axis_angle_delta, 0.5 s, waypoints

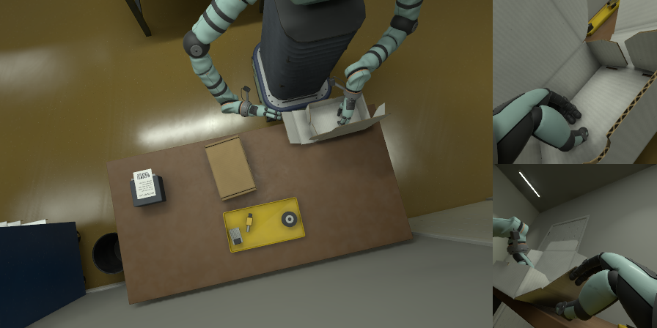R 377 -230 763, 33 87 -36, 46 18 87, 39, tips 12 13 105, 17 64 105, 3 65 105. L 434 13 732, 4 -10 -99, -99 14 -5, 17, tips 14 -29 102, 17 -59 105, 4 -59 104. Base. Camera 706 -438 1975, -13 3 -99, 22 97 0

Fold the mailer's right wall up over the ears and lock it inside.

right position: 0.9 2.8 3.4; rotation: -0.39 -0.68 0.62 7.3; gripper: 4.0; thumb: 0.0 0.0 0.0; index: 0.0 0.3 0.0; middle: 0.0 0.0 0.0
left position: -0.2 0.1 -1.0; rotation: 0.01 1.00 -0.05 0.7; gripper: 2.6; thumb: -0.1 0.9 0.2; index: 0.1 0.0 0.1; middle: 0.0 0.0 0.2
base: 0.0 0.0 0.0
